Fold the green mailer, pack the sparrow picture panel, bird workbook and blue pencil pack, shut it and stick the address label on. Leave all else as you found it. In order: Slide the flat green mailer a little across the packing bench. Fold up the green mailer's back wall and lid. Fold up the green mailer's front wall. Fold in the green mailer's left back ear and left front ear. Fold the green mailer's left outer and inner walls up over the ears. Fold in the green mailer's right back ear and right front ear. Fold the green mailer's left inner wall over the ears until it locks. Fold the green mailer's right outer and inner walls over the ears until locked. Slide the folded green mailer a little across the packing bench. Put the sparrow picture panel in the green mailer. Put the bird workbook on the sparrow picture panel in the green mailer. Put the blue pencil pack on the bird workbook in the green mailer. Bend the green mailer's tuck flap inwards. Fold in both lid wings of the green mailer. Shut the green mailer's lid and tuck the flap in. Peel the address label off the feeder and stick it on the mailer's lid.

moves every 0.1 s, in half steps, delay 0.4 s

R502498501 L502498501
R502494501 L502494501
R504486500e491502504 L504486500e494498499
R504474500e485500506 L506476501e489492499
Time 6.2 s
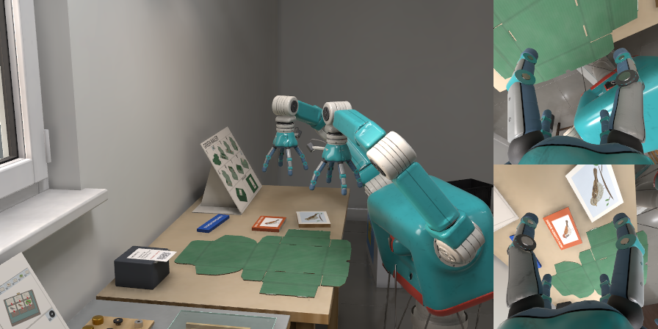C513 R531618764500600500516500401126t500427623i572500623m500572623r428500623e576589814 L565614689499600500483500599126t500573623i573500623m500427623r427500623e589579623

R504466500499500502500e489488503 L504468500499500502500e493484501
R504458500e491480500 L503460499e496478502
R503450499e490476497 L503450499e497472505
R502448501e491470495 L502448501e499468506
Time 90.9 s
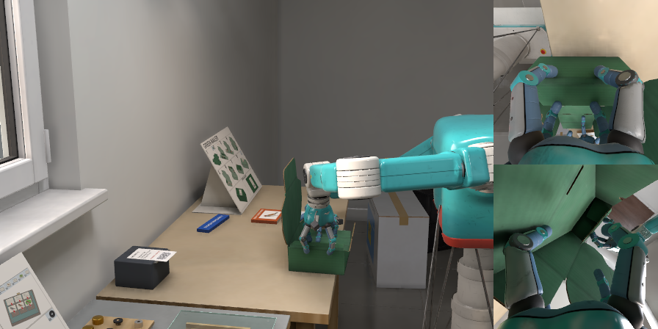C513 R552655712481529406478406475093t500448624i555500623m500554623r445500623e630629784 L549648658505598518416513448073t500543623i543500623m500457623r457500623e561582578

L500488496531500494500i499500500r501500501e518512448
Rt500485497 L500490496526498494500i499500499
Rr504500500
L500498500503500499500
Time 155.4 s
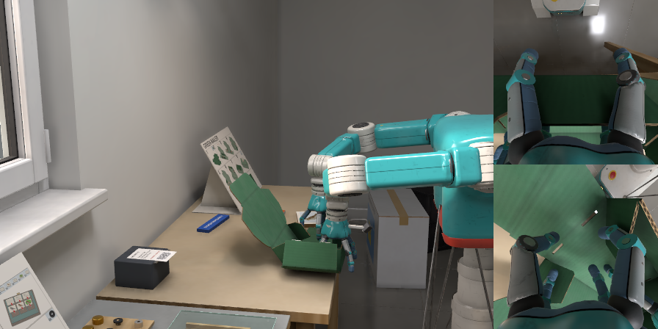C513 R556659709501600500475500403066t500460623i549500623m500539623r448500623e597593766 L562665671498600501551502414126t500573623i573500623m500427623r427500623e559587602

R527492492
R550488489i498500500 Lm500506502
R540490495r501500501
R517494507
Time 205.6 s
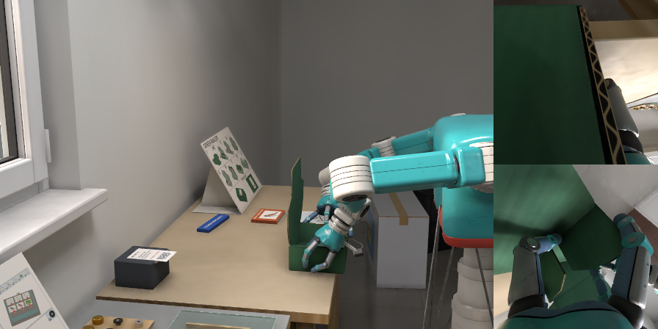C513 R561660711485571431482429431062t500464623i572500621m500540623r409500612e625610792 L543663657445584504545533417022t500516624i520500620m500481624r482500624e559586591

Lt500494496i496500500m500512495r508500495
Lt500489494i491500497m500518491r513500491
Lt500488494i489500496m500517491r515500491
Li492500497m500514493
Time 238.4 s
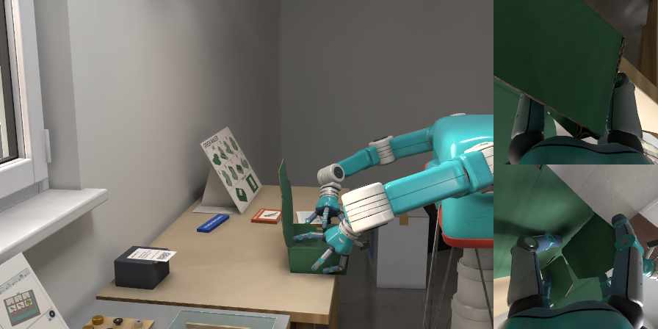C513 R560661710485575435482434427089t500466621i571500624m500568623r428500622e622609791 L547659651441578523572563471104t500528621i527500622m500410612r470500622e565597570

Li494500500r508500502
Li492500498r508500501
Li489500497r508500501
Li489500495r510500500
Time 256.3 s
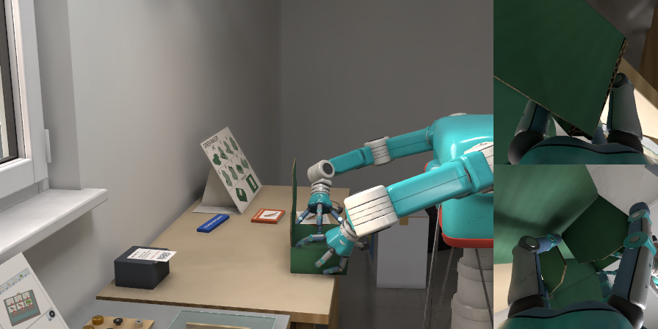C513 R554658708491575434489434426091t500464623i588500615m500568623r415500617e617609786 L547659651441576527572565475088t500529622i516500623m500428621r498500620e566598568

L500500500m500485492
Lt500498499r509500492
L502498501m500501500r513500490
Lt500497499m500507503r515500489
hold
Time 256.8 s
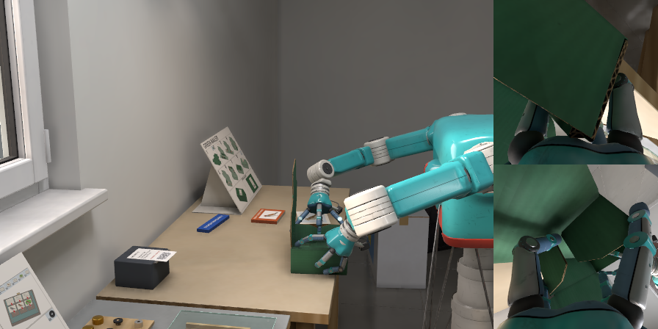C513 R554658708491575434489434426091t500464623i588500615m500568623r416500618e617609786 L547660651441576526573564475094t500528622i516500623m500421618r497500619e566598568

Lt500500501m500505503r503500499
Lt500502501r506500498
Lt500503501r508500497
Lt500504501r511500496
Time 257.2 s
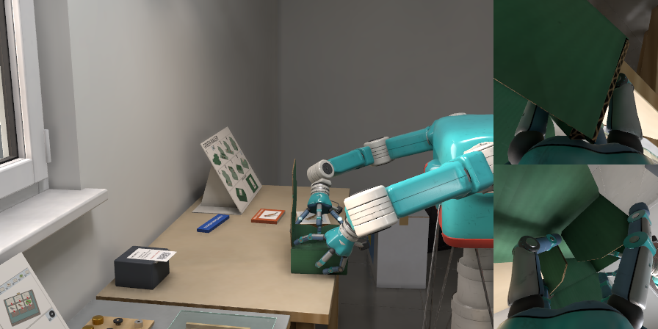C513 R554658708491575434489434426091t500464623i588500615m500568623r416500618e617609786 L547660650442577526573564476094t500526621i516500623m500419616r498500618e566598568

Lr512500494
R502498497 Lr514500491
R499498497 Lt500499500r515500489
R498498499
R499498497
Rr498500498
Rr494500495
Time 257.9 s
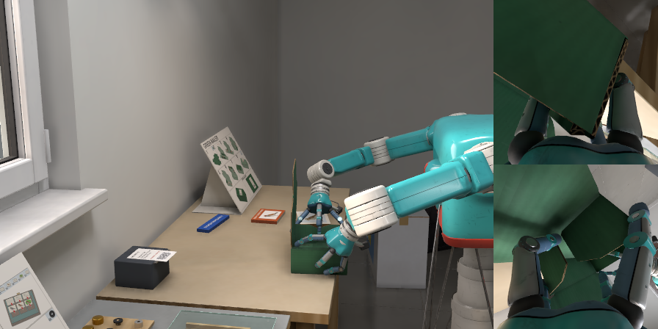C513 R554658708491575434489434426091t500464623i588500615m500568623r417500618e617609786 L548660650441577526573564476094t500530622i517500623m500422619r498500620e566598568

Rr494500495
Rr495500495
Rr499500499
Rr502500502
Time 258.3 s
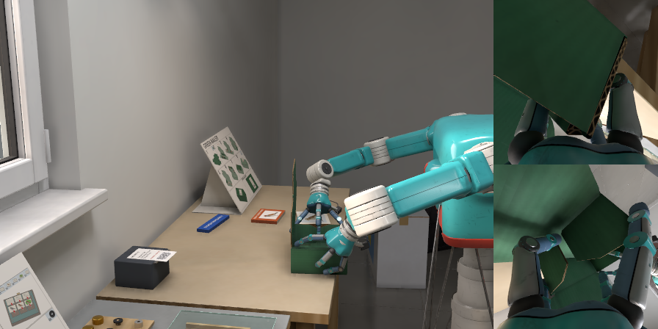C513 R554658709491575434489434426091t500464623i588500615m500568623r417500618e616609786 L547660650441577526573564476093t500529622i517500623m500422619r499500619e566598568

Rr504500503
Rr505500504 L502500501
Rr509500506 L502502501
Rr511500507 L502504501
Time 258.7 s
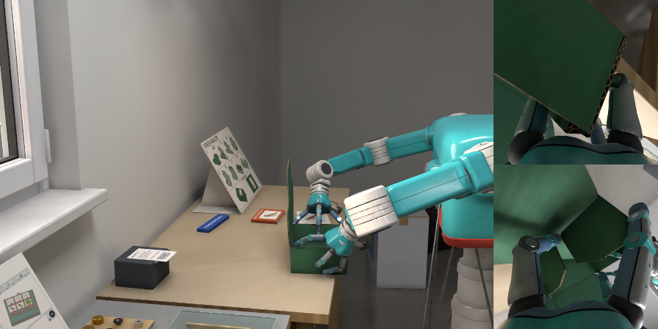C513 R554658708492575434490434426091t500464623i588500615m500568623r411500613e616609786 L547660651441577526573564476093t500529622i518500623m500422619r499500619e566598568

Rr513500508 L502506501e498500503
Rr513500507 L503508502e497500505
hold
Lt500499499m500502501r501500498
Lm500504502r502500497
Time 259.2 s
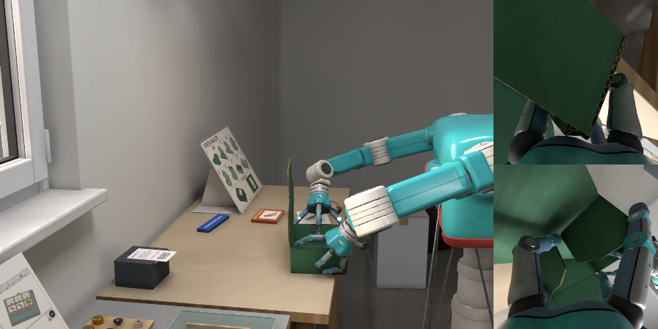C513 R554658709492575434490434426091t500464623i588500615m500568623r414500616e616609786 L547660650441576526573564476094t500529622i518500623m500422618r500500619e566598568

Lm500505502r502500496
Lm500513506r505500495
Lm500516505r508500494
Lt500499500m500514504r511500493
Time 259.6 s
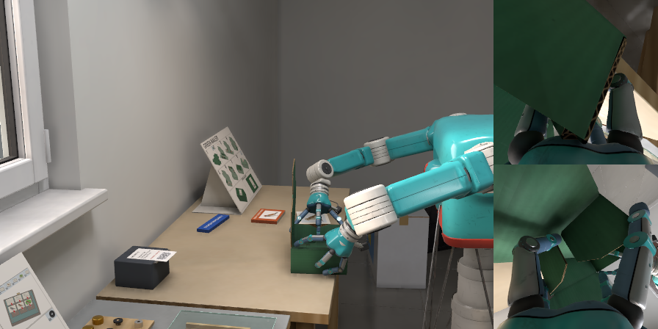C513 R554658709491575434490434426091t500464623i588500615m500568623r417500618e616609786 L547660651441576527572565476094t500528622i518500623m500421618r499500619e566598568

Lr511500495
Lt500498500i495501498m499511503r509500497
Li495501498m499510503r509500498
Li495501498m499510503
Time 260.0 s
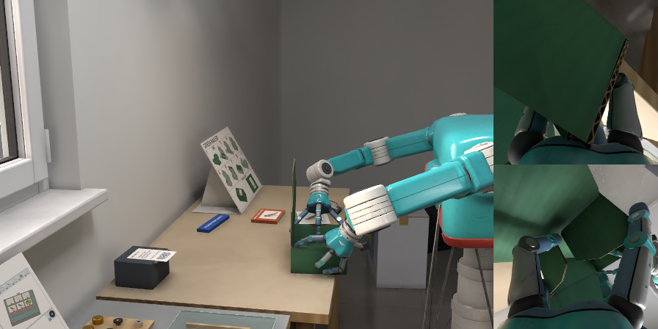C513 R554658709491575434489433426091t500464623i588500615m500568623r417500618e616609786 L547660651441576527572565476091t500528621i516500622m500424620r497500618e566598568

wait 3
Ri500500501r491500493
Rr485500488
Ri499500500r484500487
Rr489500492
Rr498500499
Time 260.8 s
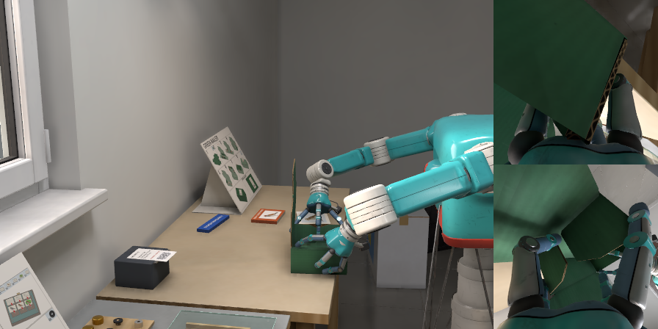C513 R554658709491575434489434426091t500464623i588500615m500568623r417500618e616609786 L547660651441576527572565475088t500526621i516500623m500425619r498500620e566598568

Rr502500502
Rr504500504
hold
hold
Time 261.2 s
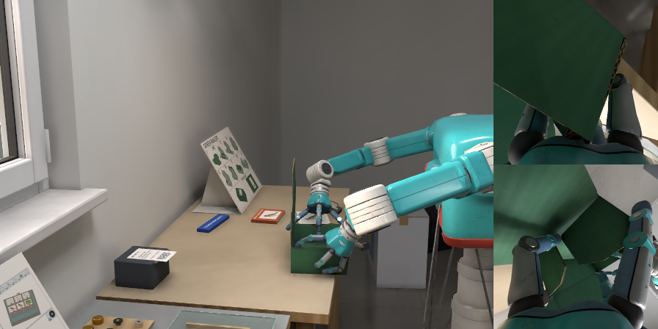C513 R554658708492575434489433426091t500464623i590500613m500568623r403500607e616609786 L547660651441576527572565476087t500526621i516500623m500425619r498500620e566598568

R497498498 L503504499
R494498499 L503502499
Ri498500502r501500500 L503500499
L503498499
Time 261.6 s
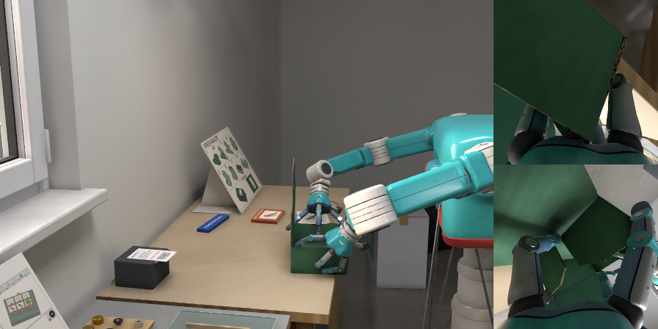C513 R554658708492575434490433426091t500464623i589500613m500568623r405500609e616609786 L547660651441576527572565476087t500526621i517500623m500425619r498500620e566598568

hold
hold
Rr505500504
Rr508500506
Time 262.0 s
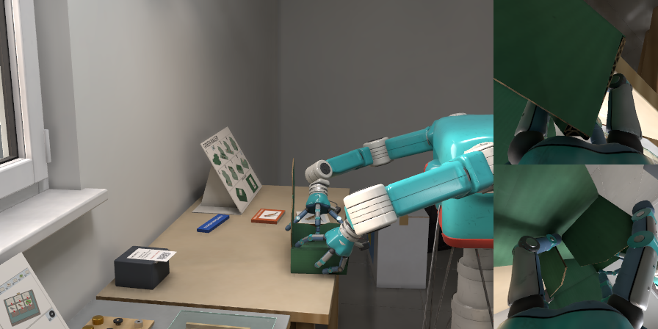C513 R553658708492575434490433426091t500464623i591500612m500568623r406500610e616609785 L547660651441576526573564476087t500526621i517500623m500426619r498500620e566598568

Rr507500505
hold
hold
hold
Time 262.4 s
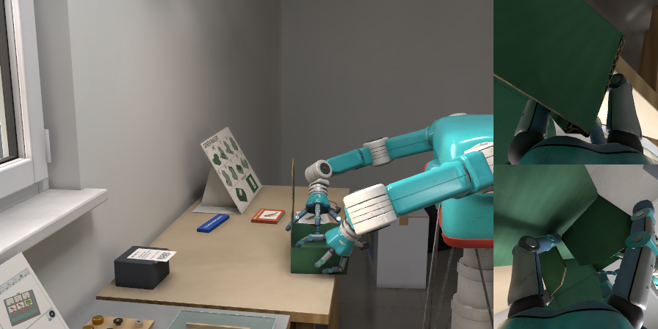C513 R553658708492575434490433426091t500464623i591500613m500568623r408500612e616609785 L547660651441577526573564476087t500526621i517500623m500426619r498500621e566597568

hold
R501498498
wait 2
Lt500501500m500492496r502500496
Lm500488494r501500497
Lm500487493r500500497
Lt500501500m500494497r504500495
Lm500502501r509500493
Lm500506503r513500491
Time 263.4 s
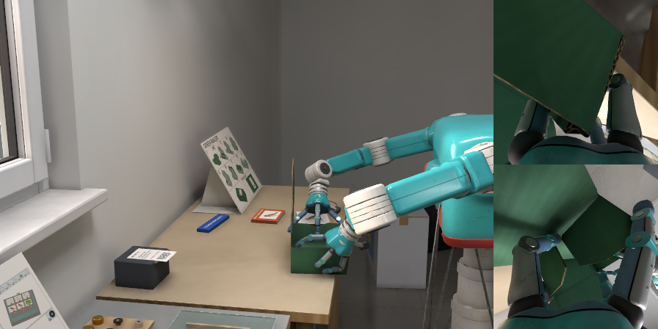C513 R553658708492575434490433426091t500464623i591500613m500568623r414500615e616609785 L547660651441577526573564476088t500526621i517500623m500425619r498500620e566597568

hold
Lm500504502r504500499
Lr507500499
Rr501500501 Lr508500499
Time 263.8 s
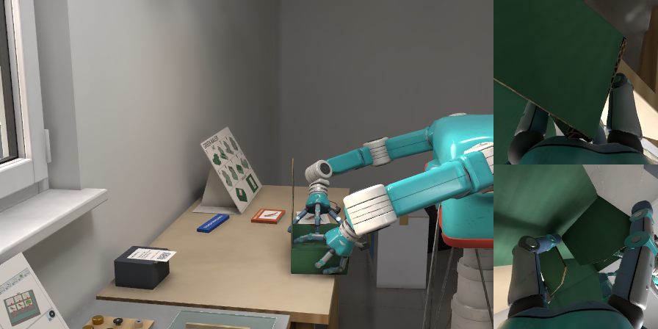C513 R553658708492575434490433426091t500464623i590500613m500568623r414500615e616609785 L548660651442577526573564476099t500527621i515500623m500415614r496500618e566598568

Rr502500502 Lr509500498
Lr512500494
Rr503500503 Lr514500490
Ri493500504r504500503 Lr512500491
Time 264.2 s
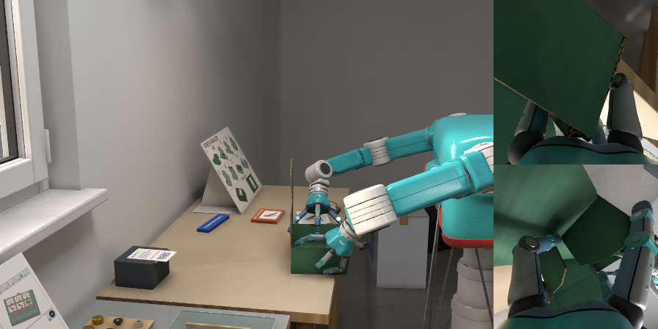C513 R553658708492575434490433426091t500464623i590500613m500568623r414500615e616609785 L548660651442577526573564476093t500527621i516500623m500421617r497500620e566598568

hold
Rr501500500
Rr496500496
Rr494500494
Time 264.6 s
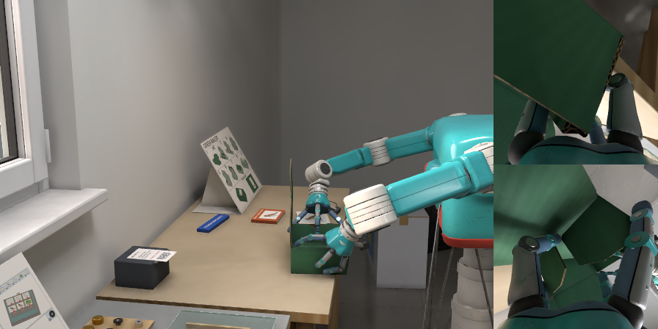C513 R553658709492575434490433426091t500464623i590500613m500568623r413500616e616609785 L547660650441577526573564476093t500527621i517500623m500421617r499500620e566598568

Rr495500495
Rr501500500
Ri496500503r504500503
Rr505500504
hold
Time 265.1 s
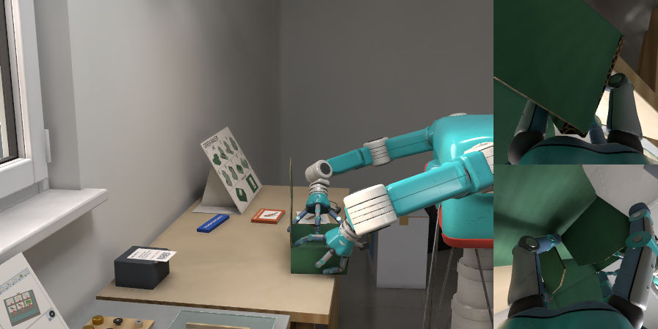C513 R553658709492575434490433426091t500464623i587500614m500568623r411500614e616609785 L547660650441577526573564476093t500527621i518500623m500421617r499500620e566598568

Rr504500504
Rr506500505
Rr508500506
Ri490500506r510500506
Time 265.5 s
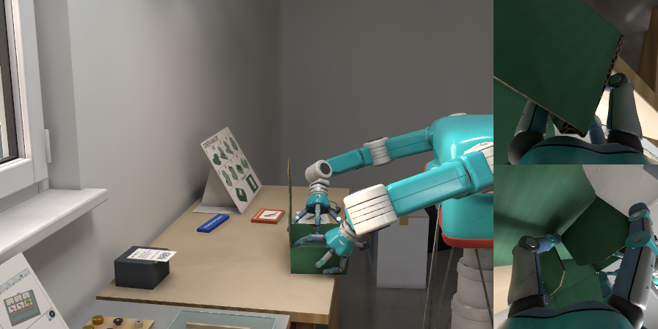C513 R553658709492575434490433426091t500464623i588500615m500568623r412500614e616609785 L547660650441577526573564476093t500527621i518500623m500421617r499500620e566598568

Ri489500507r510500506
Rr505500503
Rr501500500
Rr497500497
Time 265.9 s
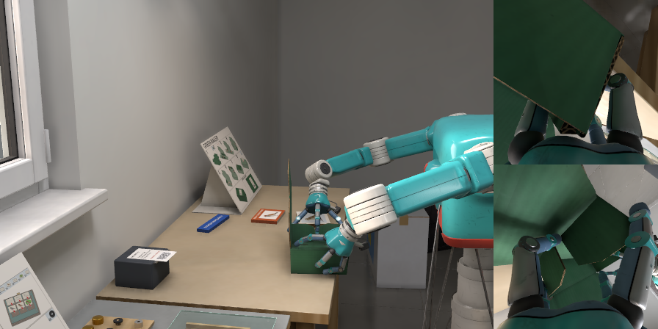C513 R553658709492575434490433426091t500464623i588500615m500568623r413500616e616609785 L547660650441577526573564476093t500527621i518500623m500421617r499500620e566598568

Rr494500495
hold
Rr502500501
Rr504500503
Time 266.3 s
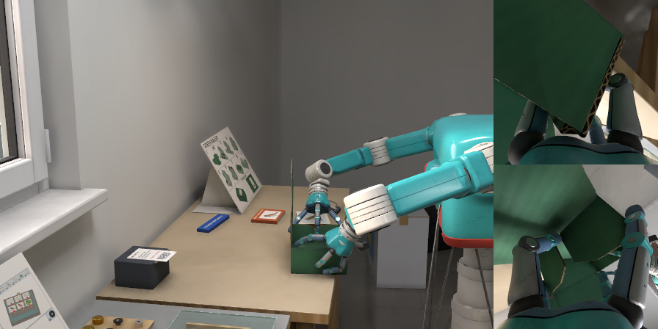C513 R553658709492575434490433426091t500464623i585500617m500568623r414500616e616609786 L547660650441577526573564476093t500527621i518500623m500421617r499500620e566598568

hold
Rr503500502
Rr504500503
Rr506500504
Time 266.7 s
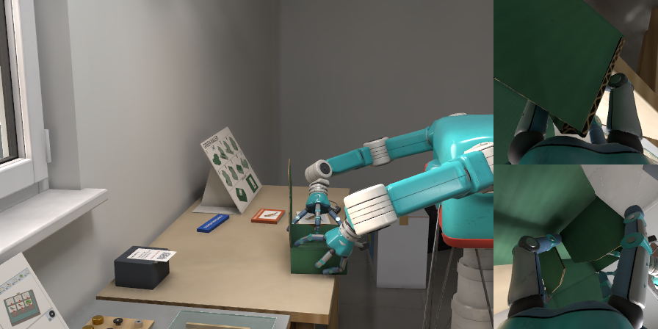C513 R553658709492575434490433426091t500464623i584500617m500568623r411500614e616609785 L547660650441577526573564476093t500527621i518500623m500421617r499500620e566598568

Rr507500505
Rr508500505 L501502503
Rr509500505 L502504501
L502504501
L502506501
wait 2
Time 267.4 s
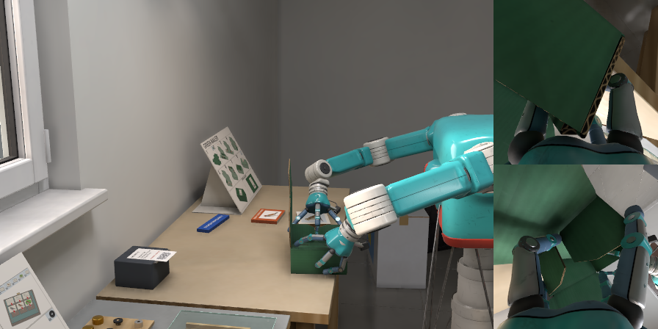C513 R553658709492575434490433426091t500464623i584500617m500568623r414500616e616609785 L547660650441577526573564476093t500527621i518500623m500421617r499500619e566598568

Lm500506505r501500497
Lm500519506
Lm500519506
Lm500517505r506500495
Lm499511504r510500493
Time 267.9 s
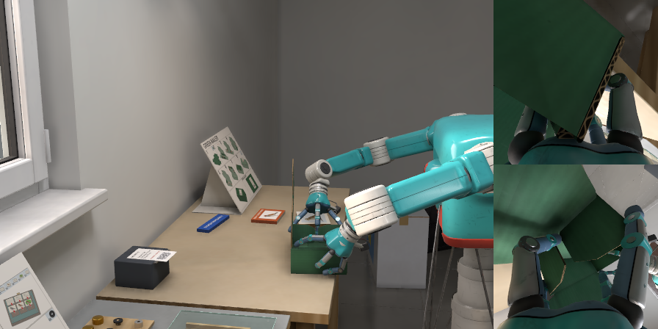C513 R553658709492575434490433426091t500464623i584500617m500568623r416500617e616609785 L547660650441576526573564476093t500527621i518500623m500421617r500500619e566598568

Li496501498m499508503r513500492
Li496502498m498507503r512500494
hold
Lr505500498
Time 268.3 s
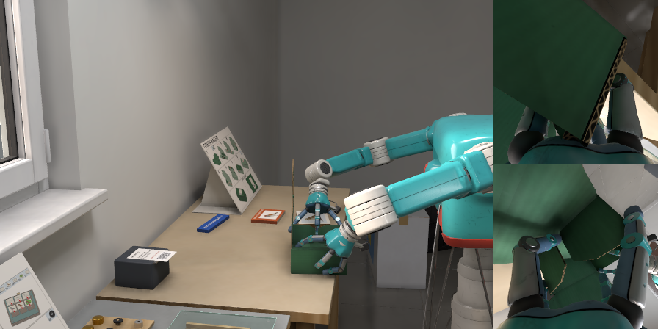C513 R553658709492575434490433426091t500464623i584500618m500568623r416500617e616609785 L547660651441576527572565475087t500527621i515500622m500427620r497500618e566598568

Lr508500496
Lr511500495
Lr512500494
Lm500494497
Lm500486492r514500491
Lm500485492r515500489
Lm500488493r515500488
Lm500497498r515500488
Lm500503502
Lm500507504r515500488
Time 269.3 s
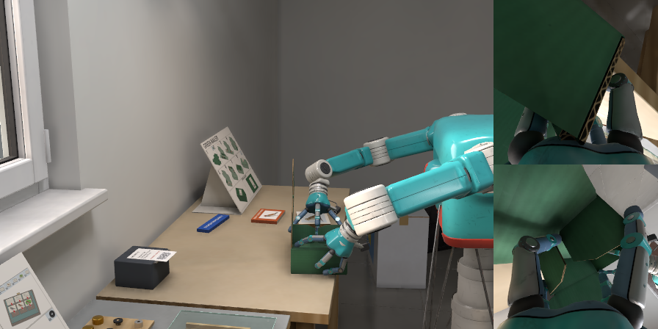C513 R553658709492575434490433426091t500464623i584500618m500568623r416500617e616609785 L547660650441576526573564475095t500527621i517500623m500419617r499500619e566598568

hold
hold
hold
L504500505500498500500
L505498503500494500500
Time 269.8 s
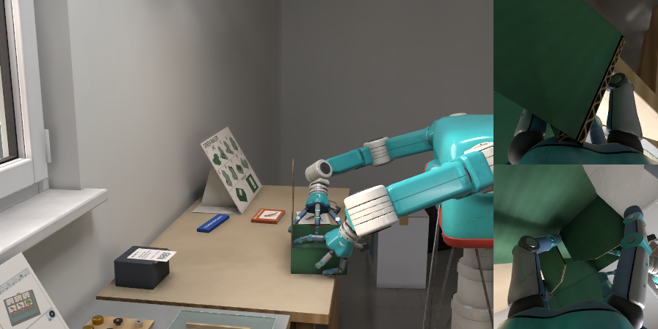C513 R553658709492575434490433426091t500464623i584500618m500568623r416500617e616609785 L547660650441577526573564476099t500527621i518500623m500415615r499500618e566598568

L504496505500492500500
L504496505500492500500
hold
L502496504
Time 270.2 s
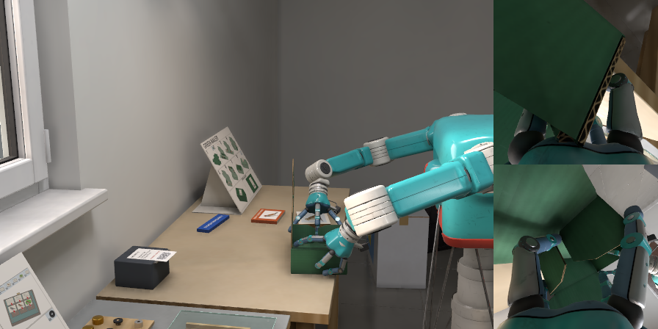C513 R553658709492575434490433426091t500464623i584500618m500568623r416500617e616609785 L547660650441577526573564477095t500527621i518500623m500419617r500500618e566598568

hold
hold
Li506500500r502500499
Li509500500r502500498
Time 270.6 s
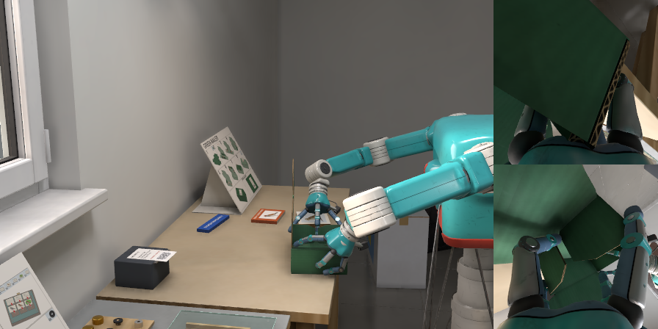C513 R553658709492575434490433426091t500464623i584500618m500568623r416500617e616609785 L547660650440577523574564480095t500527621i518500623m500419617r500500618e566599569

Li509500499r503500497
Li507500499r506500495
Li501500499r509500494
Li494500500r511500493
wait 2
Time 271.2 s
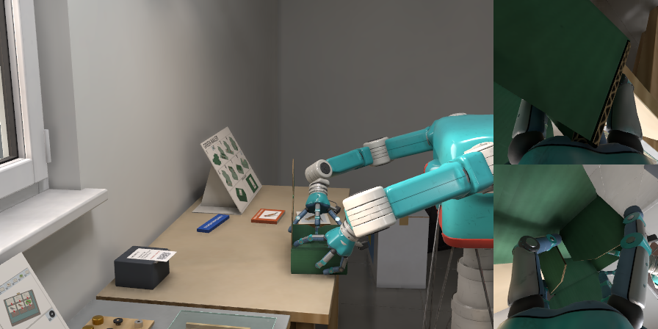C513 R553658709492575434490433426091t500464623i584500618m500568623r416500617e616609785 L547660650440577523574564480095t500527621i527500623m500419617r498500619e565599570

hold
hold
Ri501500499r492500495
Rr488500491
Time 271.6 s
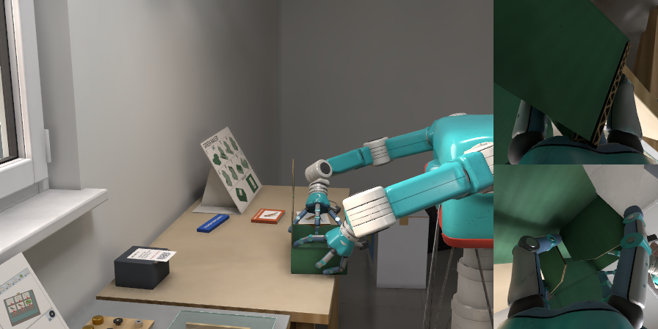C513 R553658709492575434490433426091t500464623i584500618m500568623r416500617e616609785 L547660650440577523574564480095t500527621i525500623m500419617r499500618e565599570

Ri501500498r487500490
Rr496500497
Ri495500502r503500502
Ri492500505r506500505
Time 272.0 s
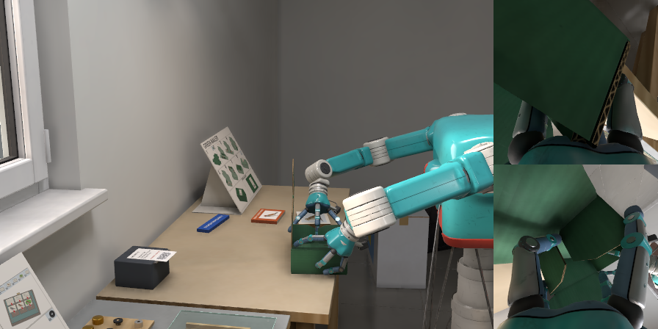C513 R553658709492575434490433426091t500464623i585500617m500568623r413500616e616609785 L547660650440577523574564480095t500527621i524500623m500419617r499500618e565599570

Ri491500506r505500504
Ri494500505r504500503
Ri493500505r505500503
Ri493500505r505500503
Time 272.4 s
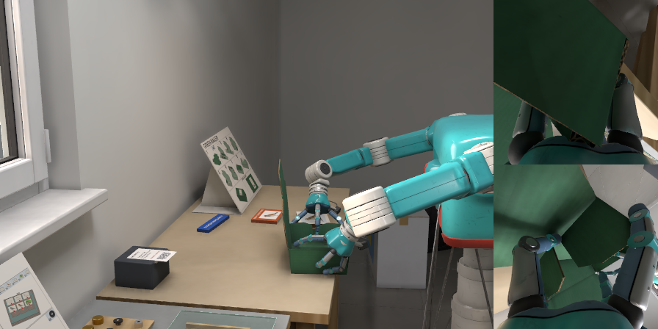C513 R553658708492575434490433426091t500464623i586500615m500568623r407500611e616609785 L547660650440577523574564481095t500527621i524500623m500419617r499500618e565599570

hold
Ri492500505
Ri491500505
Ri491500505
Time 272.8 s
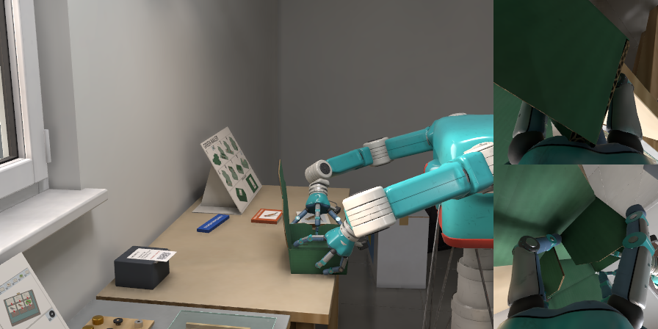C513 R553658709492575434490433426091t500464623i585500617m500568623r410500613e616609785 L547660650440577523574564481095t500527621i524500623m500419617r499500618e565599570

hold
L503498502
L503500502
L503502502
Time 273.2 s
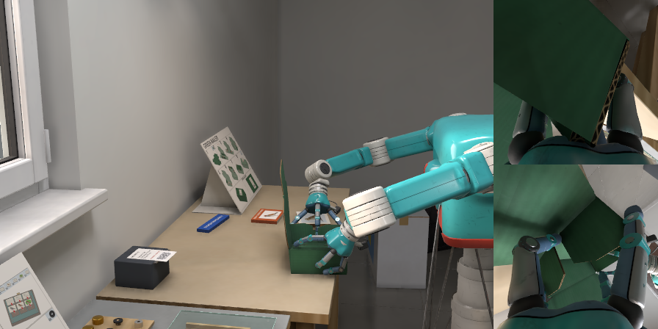C513 R553658709492575434489433426091t500464623i584500618m500568623r411500614e616609785 L547660650440577523574564480095t500527621i524500623m500419617r499500618e565599570

L503504502
Lr503500498
L503504502
Lr505500497
Lr508500495
Ri501500499r501500500 Lr510500494
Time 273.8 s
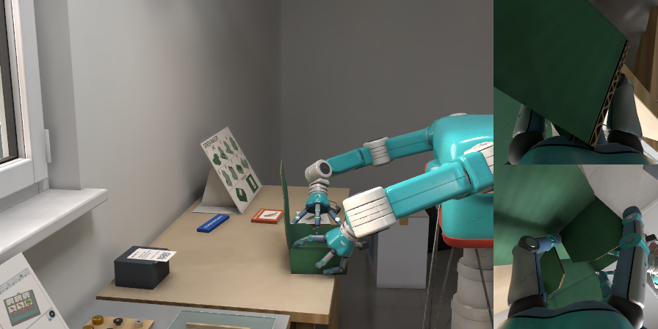C513 R553658709492575434489433426091t500464623i583500618m500568623r411500614e616609785 L547660650440577523574564481095t500527621i524500623m500419617r499500618e566599570

Ri502500498r504500503 Lr512500493
Ri504500496r506500504
Rr508500506
Ri500500499r510500507
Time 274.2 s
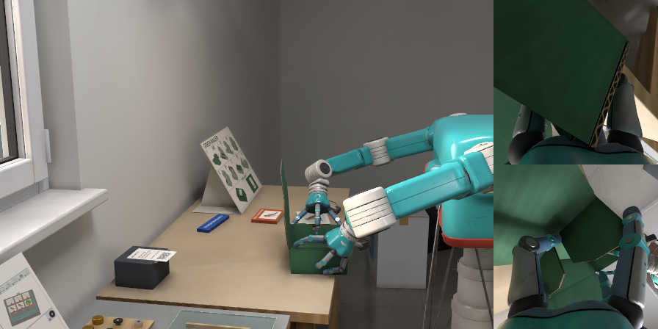C513 R553658709492575434489433426091t500464623i583500618m500568623r411500614e616609785 L547660650440577523574564481096t500527621i524500623m500419617r498500619e566600570

Ri496500502r511500507
Ri493500506r512500507
hold
hold
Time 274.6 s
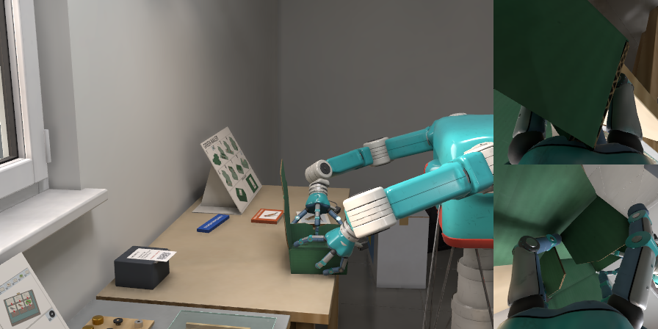C513 R553658709491575434489433426091t500464623i587500615m500568623r412500614e616609785 L547660650440577523574564481096t500527621i524500623m500418617r499500618e566600570

Ri494500504r496500497
Ri494500503r494500494
Ri496500502r494500494
hold
